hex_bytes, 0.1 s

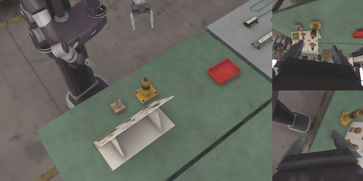R -326 1112 886, 29 91 29, 92 -18 -35, 94. L -13 1067 1108, 10 74 -66, 98 3 18, 94. Base. Camera 1379, -4 84 54, 100 5 0

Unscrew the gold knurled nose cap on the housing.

7FE8068028008008000007FF8068048008008000008DD90C7E6
